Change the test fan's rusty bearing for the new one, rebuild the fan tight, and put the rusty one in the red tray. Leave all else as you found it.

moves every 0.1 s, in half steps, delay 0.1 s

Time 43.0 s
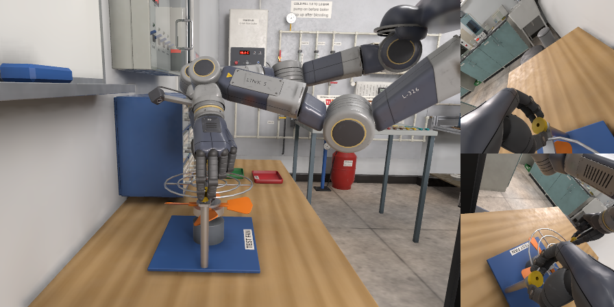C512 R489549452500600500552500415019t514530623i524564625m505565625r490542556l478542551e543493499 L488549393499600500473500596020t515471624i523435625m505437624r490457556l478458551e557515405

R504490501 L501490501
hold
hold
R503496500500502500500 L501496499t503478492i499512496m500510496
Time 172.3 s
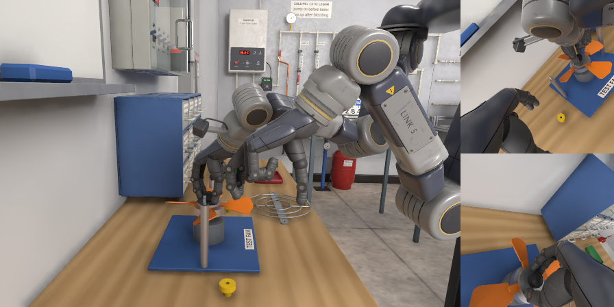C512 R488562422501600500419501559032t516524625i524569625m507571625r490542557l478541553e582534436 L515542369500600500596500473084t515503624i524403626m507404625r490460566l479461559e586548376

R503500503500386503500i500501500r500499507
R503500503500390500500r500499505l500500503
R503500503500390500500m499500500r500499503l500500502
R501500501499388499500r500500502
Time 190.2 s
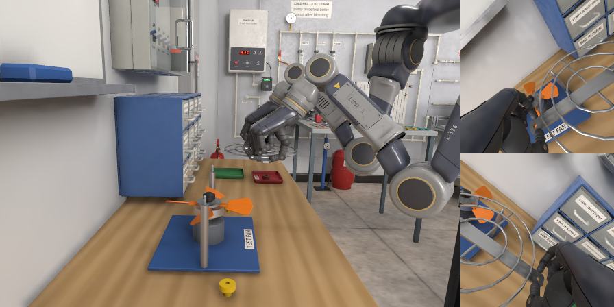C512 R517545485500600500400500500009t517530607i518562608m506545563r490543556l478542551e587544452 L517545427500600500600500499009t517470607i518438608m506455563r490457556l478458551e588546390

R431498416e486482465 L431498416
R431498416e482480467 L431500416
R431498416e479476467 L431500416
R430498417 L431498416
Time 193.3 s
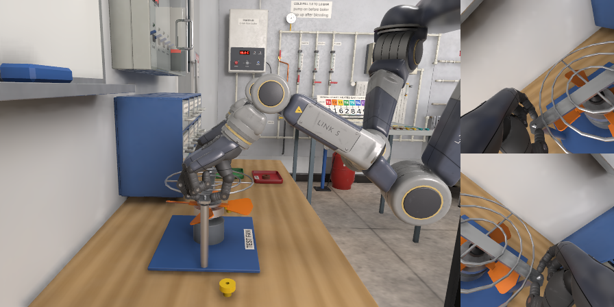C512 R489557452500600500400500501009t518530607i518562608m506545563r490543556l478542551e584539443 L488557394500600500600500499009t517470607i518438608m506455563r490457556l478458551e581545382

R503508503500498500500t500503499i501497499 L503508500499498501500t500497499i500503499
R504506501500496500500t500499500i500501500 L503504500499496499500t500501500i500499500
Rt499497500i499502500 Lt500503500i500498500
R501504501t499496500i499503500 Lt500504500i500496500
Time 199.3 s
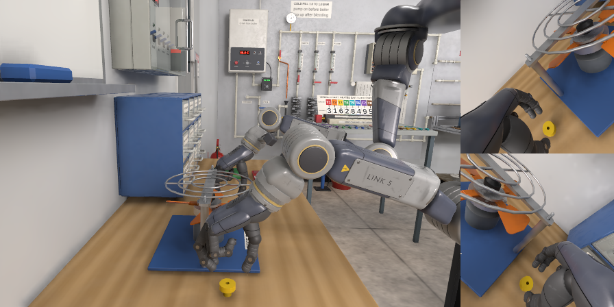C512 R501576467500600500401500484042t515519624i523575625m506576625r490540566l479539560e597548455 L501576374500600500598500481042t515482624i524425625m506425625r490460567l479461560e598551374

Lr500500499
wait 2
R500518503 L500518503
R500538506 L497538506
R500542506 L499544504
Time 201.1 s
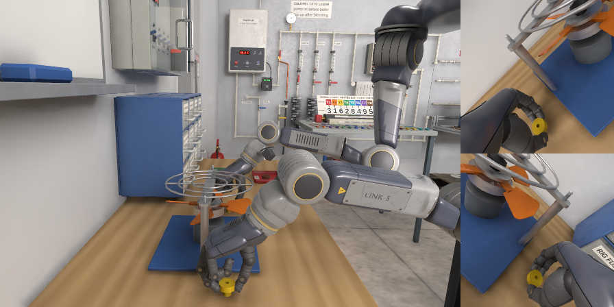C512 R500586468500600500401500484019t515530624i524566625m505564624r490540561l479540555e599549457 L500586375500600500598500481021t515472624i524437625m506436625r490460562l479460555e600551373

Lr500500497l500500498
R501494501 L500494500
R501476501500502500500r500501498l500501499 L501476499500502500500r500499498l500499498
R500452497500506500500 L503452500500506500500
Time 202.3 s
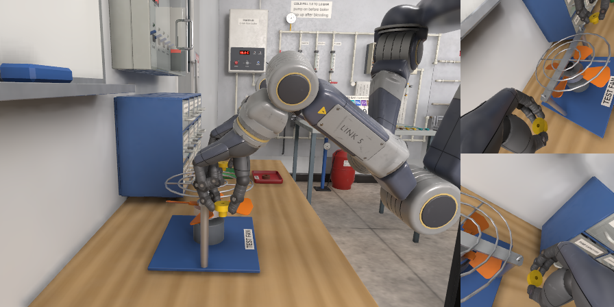C512 R495548460500600500405500533019t514530624i524565625m505564624r490543556l478541551e583535437 L495546382499600500581500441019t515471624i524437625m505437625r490457556l478458551e571541376

R473468461500530500500 L468480563501528499500
R478498465500520500500 L479506543500518500500t501480494
R488508481501510501500 L491512521t502477492i498511496m500512495
L499504507t501481494i499509497m501510496
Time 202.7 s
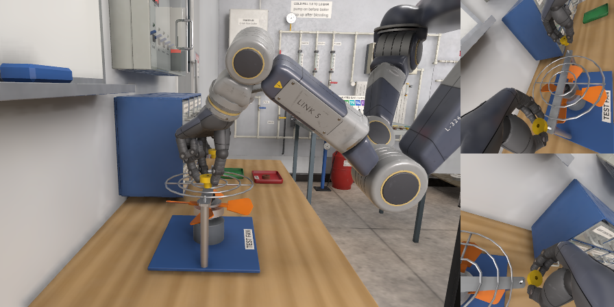C512 R489543452500600500414500551019t514530624i524565625m505564624r490543556l478541551e580530432 L489543393500600500568500427020t515471624i524437625m505437626r490457556l478458551e565536378

R503500500500500500500
hold
R501502501
R503512503 L501510499
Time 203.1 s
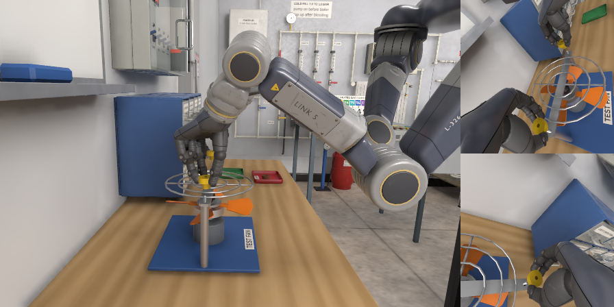C512 R489543451500600500414500551019t514530624i524565625m505564624r490543556l478541551e580530432 L489543394500600500568500427020t515472624i525437625m506437626r490457556l478458551e566536378

R504520501 L503520497
R506520500 L503522497
R504516501 L501516499
R503510500
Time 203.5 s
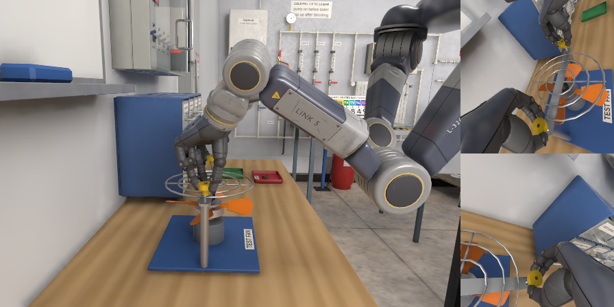C512 R489547452500600500414500551019t514531624i524565625m505564624r490543556l478541551e582532434 L489547393500600500568500427020t515472624i525437625m507437626r490457556l478458551e567538377

Lt501478493i497510497m499511495
Lt502476492i497511497m499512495
Lt502473490i497513496m499513494
hold
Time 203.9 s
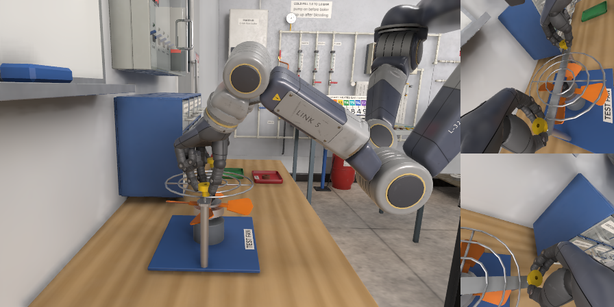C512 R489548452500600500414500551019t514531624i524565625m505564624r490543556l478541551e582532434 L489547393500600500568500427019t515471624i524437625m506437625r490457556l478458551e567538377

hold
L500506500500494500500
L497506500500492500500
L501504499500504500500
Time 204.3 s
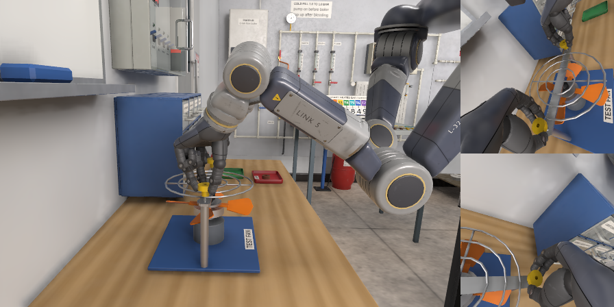C512 R489548452500600500414500551019t514531624i524565625m505564624r490543556l478541551e582532434 L488548393500600500570500429019t515471624i524437625m505437625r490457556l478458551e568538378

L503498497500514500500t501481494i498510497m501510497
L506496497500502500500t501482494i498509497m501509497
L507498498499488501500t501480494i498510497m501510496
Rt504525491i498484495m501489496 L508498500499498501500t501478493i498512496m500513495
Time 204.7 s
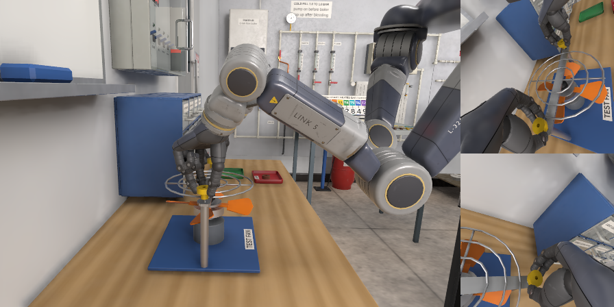C512 R489548452500600500414500551019t514531624i524565625m505564624r490543556l478541551e582532434 L488548393500600500569500427020t515471624i524436625m506436626r490457556l478458551e568538377

L507498501500512500500t502475491i498514495m500514494
L506498503501502499500t502474490m499515493
R503498500 L504498504500488500500i497514495
L502498504499498499500t503475490
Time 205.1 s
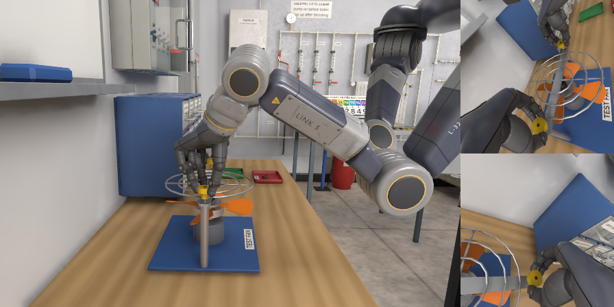C512 R489548452500600500414500551019t514530624i524565625m507564625r490543556l478541551e582532434 L489548393499600500568501427019t514470624i525437625m506436626r490457556l478458551e569539377

L500498503499514499500
L500498500500508500500t503478492i498512496m501513495
L503498497500496500500t503483495i498510497m501510496
L504498498500492500500
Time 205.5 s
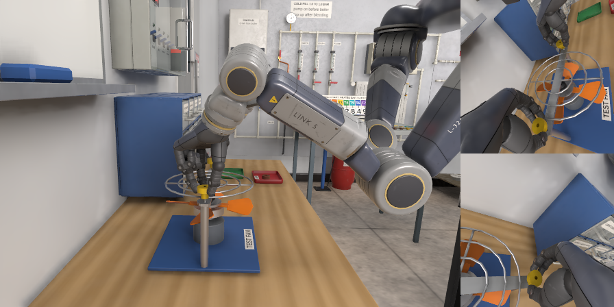C512 R489548452500600500414500551019t514530624i524565625m507565625r490543556l478541551e582532434 L489548393500600500566500425019t515471624i524437625m506436626r490457556l478458551e568538377

Rt505525491
Lt502479493i498511496m500512495
Lt502476492i498513496m500513495
L503500500t503473490i497514495m500514494
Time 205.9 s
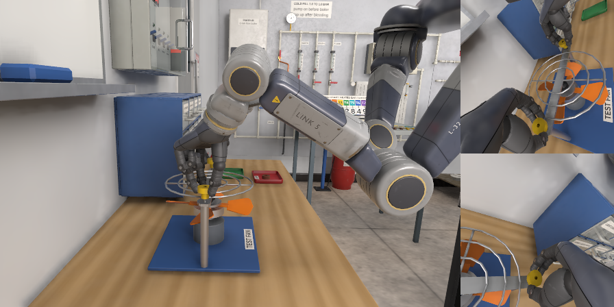C512 R489548452500600500414500551019t515530624i524565625m507564625r490543556l478541551e582532434 L489548393500600500568500427020t515471624i524437625m506436625r490457556l478458551e568538377

R503504500e500496494 L503504500i497514495
R503510500500508500500 L503510500500508500500t503477492i497512496m500513495
R501508499499550499500 L503508500500550500500t502482494i498510496m500510496
R500504497499594499500 L503502500500594500500t503479493i498511496m500512495
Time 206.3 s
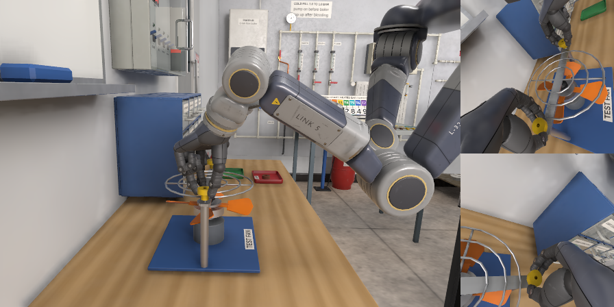C512 R489549452500600500418500557019t515531624i524565625m507565625r490543556l478541551e581530432 L488549393499600500563500423020t515471624i524437625m506436625r490457556l478458551e566537376

R499502499501616499500 L501502499499616499500t503476492i498512496m500513495
R499502499501620499500 L501502499499620499500t503473490i498513496m500513495
R497502500500614500500t506525490 L501502499500614500500
R499502501500606500500t506523492i497486495m499489496 L501502499500606500500t502475491i498512496m499511495
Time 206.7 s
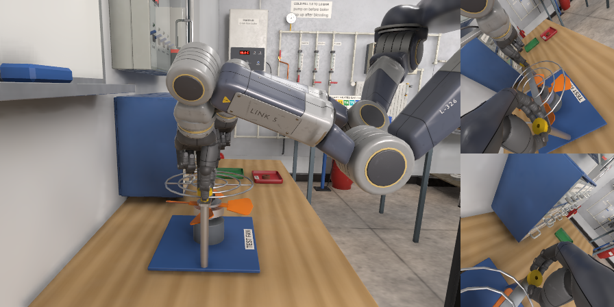C512 R489549452500600499487501599019t514531624i524565625m507565625r490543556l478541551e567515429 L488549393500600500484500401019t516472624i524437625m507437625r490457556l478458551e550520370

R499500501500572500500t503510497i499494498m499495498 L501500499500570500500t501489497i499505498m500505498
R499500501500526500500t500499500i500501500m500501500 L501500499500524500500t500501500i499500500m501500500
R501502501500472500500t500498500i501502500m501502500 L503500500500472500500t500502500i500499500m501498500
R501502501500428500500t500497500i500503500m501503500e560558477 L504502501500426500500t499503500i500498500m500497500
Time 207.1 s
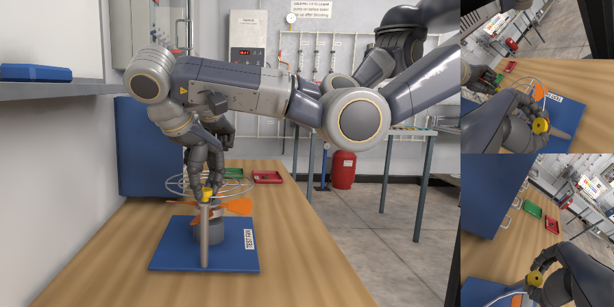C512 R488549452500600500525500597022t513529624i524566625m506566625r490543556l478541551e561510430 L488549393500600500449500414022t516473624i524436625m507436625r490457556l478458551e546514369

R503500500499400501500t500497500i500503500m500503500 L504502501499398501500t500503500i500497500m500496500e563588518
R504498501499388501500t500495500i500503500m500503500r500499502l500499502 L504498501500386500500t500504500i500495500m500495500r500501502l500501502
R504498504501382501500t501496500i500502500m499503500r500498506l500498505 L504496504500382500500t500503500m500496500r500502506l500501503
R504500504501380501500m500501500r500499505l500499504 L502498504500380500500t500501500i500497500r500501504l501503504
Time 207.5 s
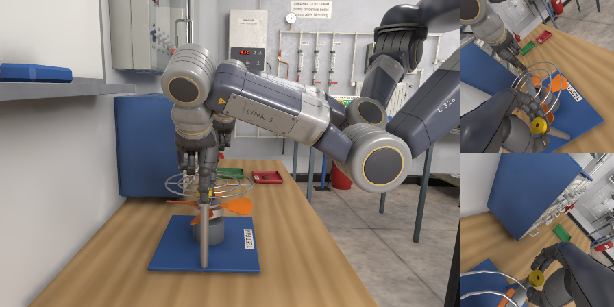C512 R489550451501600499452501588031t514525624i524570625m507570625r490542557l478541552e578526429 L489550393500600500522500402031t515477624i524432625m507431625r490458557l478459552e561533374

R503498503500382500500r500499503 L500500503500382500500r500503504l501501505
R503498503500386500500r500500502l500500502 L500498503500386500500r500502504
R503498503499386501500r500500502 L500498503500386500500l500500503
R503500503499384501500r500500502 L500498503500384500500
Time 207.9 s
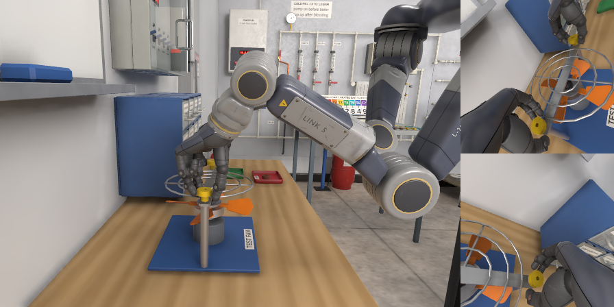C512 R489550451501600500402501520033t514523624i524570625m507571625r490541562l478540556e581534437 L489550393500600500589500454033t515478624i524430625m507429625r490461563l479461557e575542380

R504500504500382500500r500500502l501500502e447492538 L499500504500382500500r500500502l500500502
R503500503500380500500r500500502 L499498504499382501500
R501500501497380500500r500500502 L500498503497382500500r500499501
R503500503499380499500l500500501e414456553 L499498501499380499500r500499501
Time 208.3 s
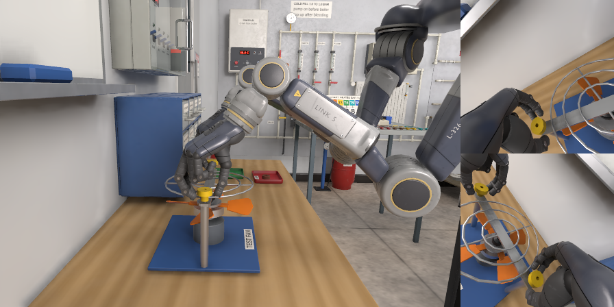C512 R489550452500600501422500437033t514523624i524571625m507571625r490541565l479540558e569531447 L488550393500600500592500539033t515477624i524430625m507429625r490461565l478461560e576540389

R502498504499380499500r500499501l500499501 L499500501500380500500
R502496504499380499500 L500498500500380500500
R504496504499392499500t501503500i499496500m499495500 L503498500499392499500t500496500i499504500m500505500
R504498504499418499500 L503496500499418499500
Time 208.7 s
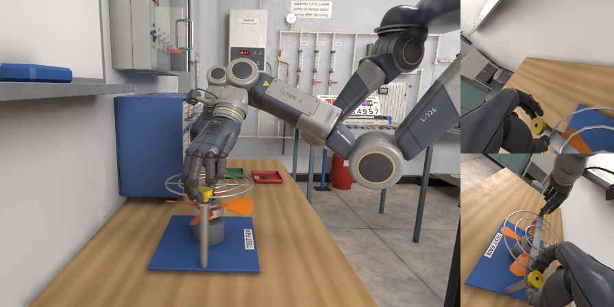C512 R489550452500600500500500400033t514523624i524570625m507571625r490540566l478539560e552519459 L488550393499600500528500596033t515477624i524430625m507429625r490460566l478461560e564527400

R504498501499440501500i500496500m500495500 L504496498500440500500t500496500i500504500m500505500
R501496499499448501500t500503501i500496500m501500500e473464543 L504498498500448500500t500497500i500504500m500500499
R503496500500452500500e473464552 L503498500500452500500t500497500e469444518
Rt500501500i499500500m500498500 L501498501501472499500t500499500i500499500m500501499
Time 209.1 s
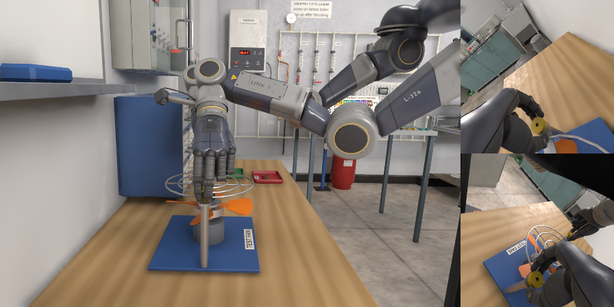C512 R489549452500600500545500411025t515526624i524565625m507567625r490540566l478539560e546512468 L488550393500600499481501598024t515473624i524435625m507432625r490460566l478461560e557516404

R503500503500500500500t500510497i499496499m499493498r500500498l500501499 L501498501503500500500t500494499i499503499m499506499r500500499l501500499
R504500498500540500500t502520493i499490497m499488495r500500497l501500497 L504500498501542501500t501485495i499509497m499511497r500500497l501500497
R504500498500580500500t502525491i499487496m499485494r500500497l501501497 L504500501500580500500t502476491i498514496m499515495
R504500498500604500500r500500497 L503500503500604500500t502475491r500500497l500500497e565582481
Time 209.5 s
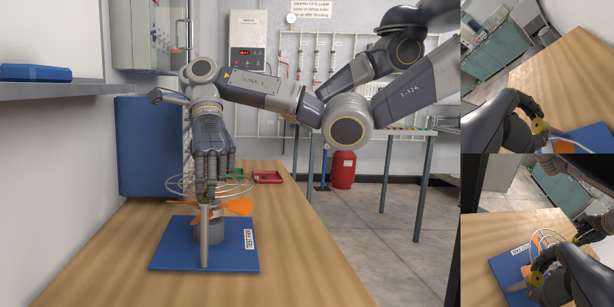C512 R489550452500600500533500406021t515529624i524564625m506566625r490540564l479539558e551519466 L488550393500600500495500600020t517470624i524436625m506434625r490460564l479461558e562523403

R503498497500614500500t503525491i498487496m499485494r500500497l501500498 L503500503500614500500t500476491i498513496m500514495r500500497l500500498
R501498499500618500500r500500497l500500498 L504498501499618501500r500500497l501500498
R500500497501620499500i498488496r500500497l500500498 L504498501499620501500r500500497l501499498
R500500500501620499500t504524491r500500497l500500498 L503500500500620500500t500477491i498512496r500500497l500499498
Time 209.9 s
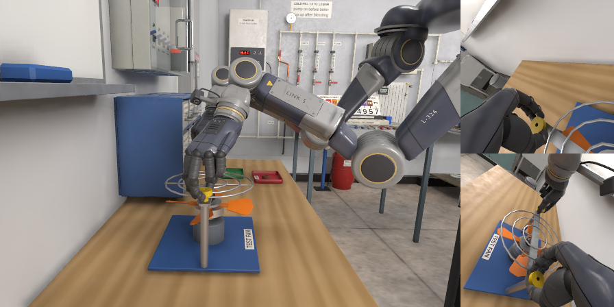C512 R489550452500600499451500413019t515530624i524563625m506565625r490540560l479540555e566534458 L488550394500600500571500570019t517469624i524437625m506434625r490460561l479460555e575538394

R500500500500618500500t503523492i498490497m500486495r500501497l500501498 L503500500500618500500t499479492i498511497m500513495l500500498
R499500501500618500500t503521493m500487496l500501498e560524463 L503498500500618500500t499480493i498510497m500512495r500499498l500500498
R500500503501618499500t503520493i498490497l500501498 L503500500500618500500t499481493i499509497m499511496l500499498
R500500503501620499500t502518494i499491497m500488495r499501499 L503500500501620501500t499482494i499508497r499499498
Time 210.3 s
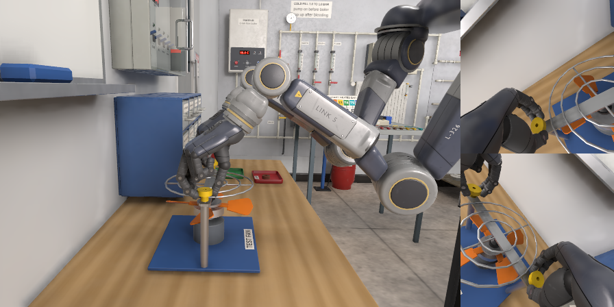C512 R489550451501600499401500483020t515529624i523563625m506565626r490541557l479541552e579540450 L489550393501600499599499489019t517470624i523437625m507434625r491460558l479460552e576542385

R500500503501620499500t502516495m500489496l500501499 L503498500501620501500t498483494m500510496r499499499
R500500503501620499500t501515496i499492498r499502499 L503498500500620500500t498483495i499506498m500509497l500499499
R502500504501620499500t501514496i498493498m499490496 L501498501500620500500r500498499
R502500504501620499500i498494498m499491497 L500498500500620500500t498482494
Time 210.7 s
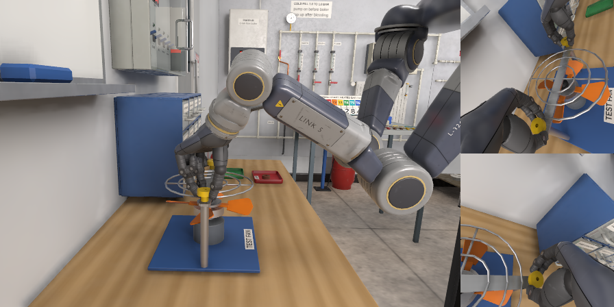C512 R488550452500600499425501566020t516529624i524563625m507565625r490542556l478542551e576533440 L489550393500600499554500416019t516471624i524438625m506435625r490459557l478458551e563535377

R502500504501620499500 L500498500500620500500
R504500504501616499500t501516495i499493498m499490496 L501498501501616499500
R504500504500612500500t502519494i499491497m499488495 L500498503500612497500t498480493i499507498
R504498504500584500500t502521493i499490497 L501498501499584499500t498479493m500510496
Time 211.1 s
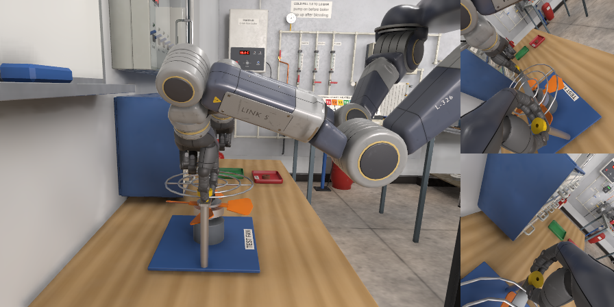C512 R488550452500600500502500600020t516529624i524563625m506565625r490543556l478542551e561516435 L489550393499600500470500405019t517470624i524438625m506435625r490457556l478458551e547517371

R504498504500540500500t502522493i498489497m499487495 L501498501500540500500i498508498
Rt501519494i498491497m500489496 L503496503t497480493
R504498501t502521493i498491497m500488495 Lt496481493
R504498501499500499500t501521493 L503498503
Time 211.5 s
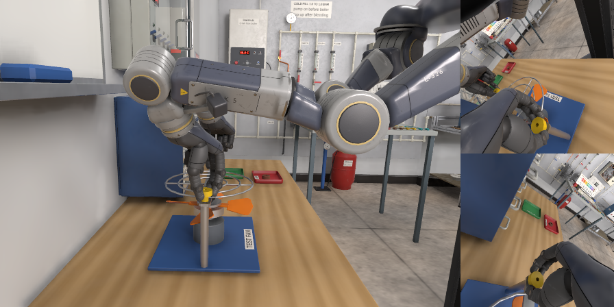C512 R488550452499600501530499595020t516528624i523563625m506564625r490543556l478542551e557511436 L489550392499600501445500416019t517470624i524437625m506435625r490457556l478458551e545512371

Rt501520493m499489495 Lt496482494m500510496
Rt501519494i499492497m499490496
R504498501497498500500t500510498i499496499m500495498 Lt498491497i499504499m500505498
R504500501497494500500t500500501i499500500m501500500 L503498503499496499500t501500500i500501500m500501500
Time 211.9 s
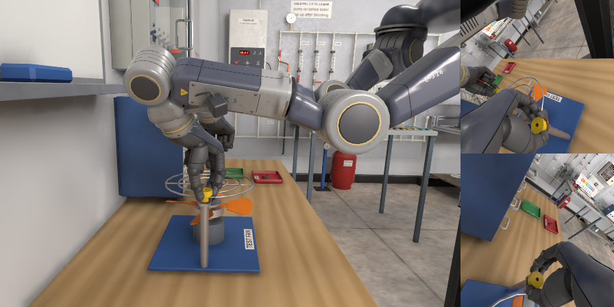C512 R488550452500600501530499595020t516529624i523563625m506564625r490543556l478542551e557511436 L489550392499600501445500416019t517470624i524437625m506435625r490457556l478458551e545512371

R504500501499470499500t500499500i500501500m500501500 L502498504499472499500t500501500i500499500m500499500
R503500500499430499500t500498500i500503500m500502500e551560490 L502498504497430500500t500502500i500497500m500497500e537560513
R501502499499400501500t499497499i500503500m500504500 L504498504499400499500t499503500i500496500m500496500
R503500500499386501500t499496500i500505500m500505500r500499502l500499501 L506500503500386497500t499503500i499497500m500496500
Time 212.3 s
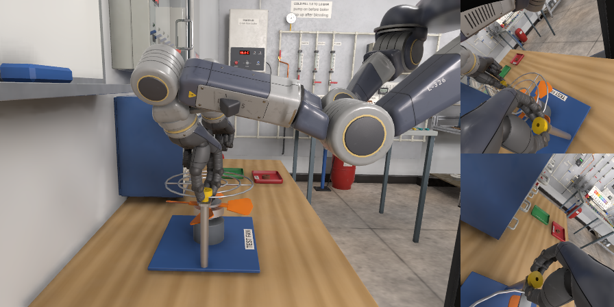C512 R488550452501600499496501600026t516526624i523566625m507567626r490543556l478542551e567522435 L488550393499600500477500403026t517474624i524434625m506432625r490457556l478458551e552524373

R503498500500382500500t499498500r501497503l500500503 L506500503499382499500
R504498501501382501500t499499500r500498506l500499503 L503498503500382500500i500498500r500500501l500500501
R504498501499382501500r500499504l501498506 L502498504500382500500t499501500r500502504l500502504
R503498503499382501500 L501498501500382500500t499501500i500498500r500501503l500501503e568540536
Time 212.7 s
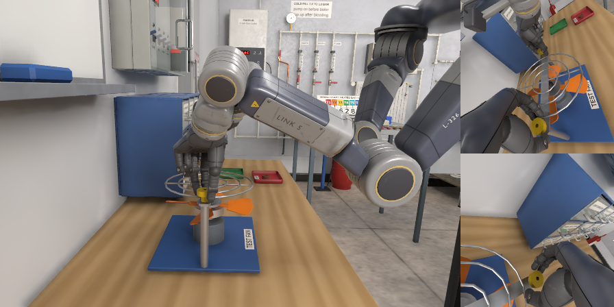C512 R489550451501600500420501560033t515523624i523570625m507571626r490540561l478541554e579537443 L489550393500600500560500420031t517476624i523431626m506429625r490457557l478458551e569538379

R503498503500380500500r500500502l500500503 L500498503500380500500i500499500r500502506l501502505
R503500503500380500500r500500502l500500502 L500498503500380500500t499501500l500500503
R503500503499382501500r500500502e460490534 L500498503500382500500r500500504l500500503
R503498503497382500500r500500502 L499498501500382500500r500500502l500500502
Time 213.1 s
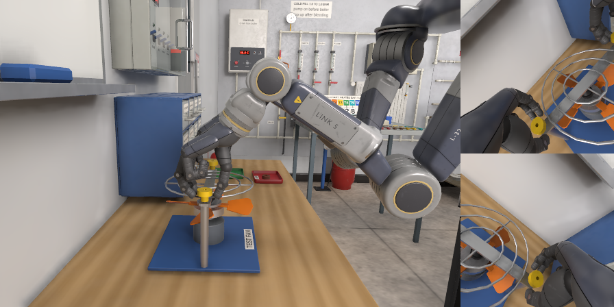C512 R489550452501600501403501476033t515523624i523570625m507571626r490540563l478539559e577539452 L489550393500600501600500497032t516477624i523430626m506429625r490460563l478460557e578542387

R501498501497380500500r500500502l501500501 L499498501499382499500r500500502
R500498503497380500500r500500502 L499498501499382499500r500500502
R502498504499380499500 L499498501499380499500l501500501
R502498504500380500500e419428542 L500498500499380499500r500500501
